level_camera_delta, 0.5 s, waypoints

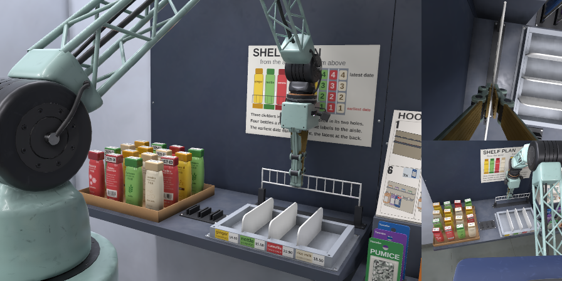R 274 345 1248, 0 100 1, -51 1 -86, 3. Base. Camera 453, 0 18 98, 100 -2 0

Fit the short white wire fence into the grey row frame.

R457472429499500501497 B500500500
